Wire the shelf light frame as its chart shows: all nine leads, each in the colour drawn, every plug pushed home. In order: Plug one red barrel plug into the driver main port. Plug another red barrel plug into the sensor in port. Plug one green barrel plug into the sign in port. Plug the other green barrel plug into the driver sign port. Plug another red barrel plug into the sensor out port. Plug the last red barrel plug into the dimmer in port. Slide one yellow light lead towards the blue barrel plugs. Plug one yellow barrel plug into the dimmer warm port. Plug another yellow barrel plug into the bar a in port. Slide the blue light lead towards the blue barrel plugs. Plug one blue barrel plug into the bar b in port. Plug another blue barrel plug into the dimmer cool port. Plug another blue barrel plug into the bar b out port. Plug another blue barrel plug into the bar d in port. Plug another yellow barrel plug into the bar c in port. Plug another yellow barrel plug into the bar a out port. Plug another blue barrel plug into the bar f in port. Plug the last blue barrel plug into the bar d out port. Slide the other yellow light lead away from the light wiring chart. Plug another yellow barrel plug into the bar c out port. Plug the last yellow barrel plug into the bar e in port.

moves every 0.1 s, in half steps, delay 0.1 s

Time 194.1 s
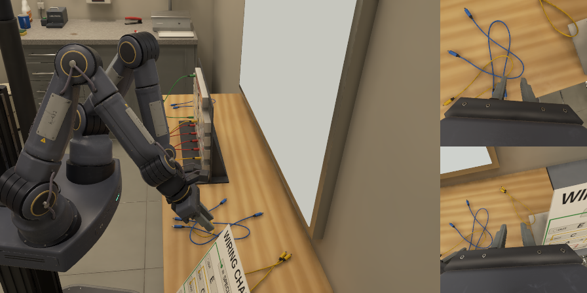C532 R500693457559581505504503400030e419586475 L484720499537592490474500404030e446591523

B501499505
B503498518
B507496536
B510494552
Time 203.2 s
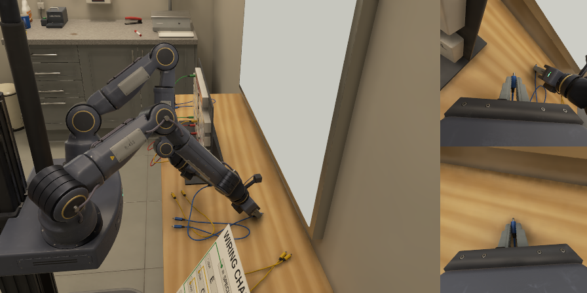C532 R545742525554580525542500409011e459638506 L503725548576565499544447427010e457614577

R491436491 L486452482
R486432484e476448497 L484446482
R477422473e471436493 L484442480
R468414462e466424484 L484442480
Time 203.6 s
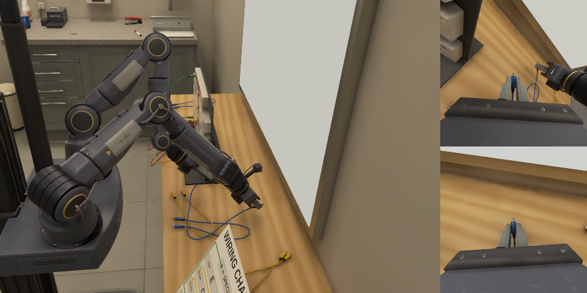C532 R543728523555580526543500409011e456628504 L500715545576565499544448427010e452605575

R461406452e458414475 L486442480502500500500
R453400447e451410469 L490440483504502502500
R452398444500502500500e446412464 L496436483506506503500
R452398442e440420463 L504430484510508505500
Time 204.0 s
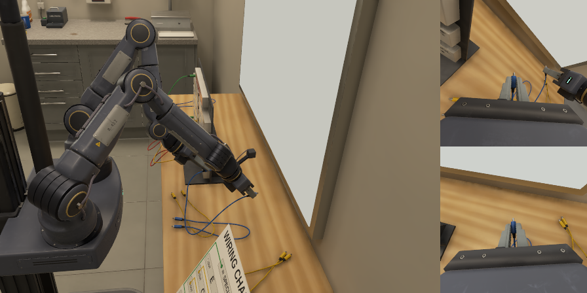C532 R535708513555580526542500409011e447610499 L498702541575566499543449426010e441594570

R456404441500506500500e435434471 L512428485513510507500
R464414444500510500500 L516430486513512507500
R476434457500512500500 L515446490511510505500
R487456470500510500500 L511466493508506503500
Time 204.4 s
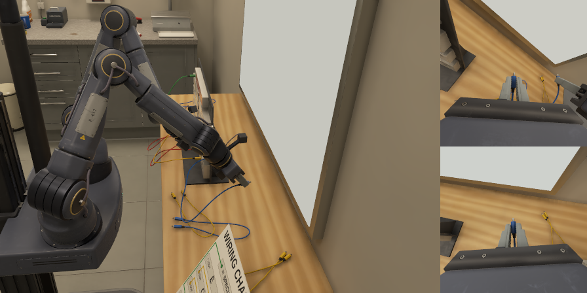C532 R527689502556579523538500407011e433595492 L501688538572569499539458418010e425582564

R494478483 L506484497
R497492494500502500500
hold
hold
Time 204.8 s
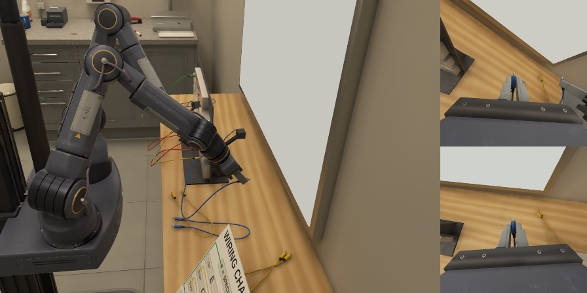C532 R526685499557580521534500406011e428593492 L502685538571570499538460417010e421580562

hold
L498498498
hold
hold
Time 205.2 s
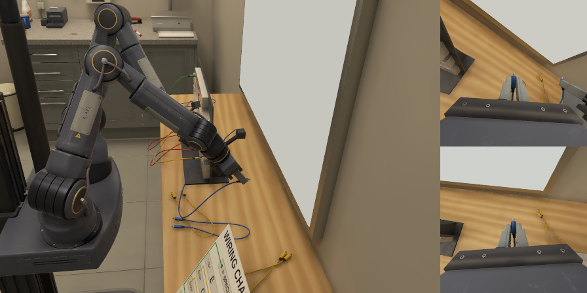C532 R526685499557579521534500406011e428593492 L502685538571570500538460417010e421580562

hold
hold
B499502500
B496508500
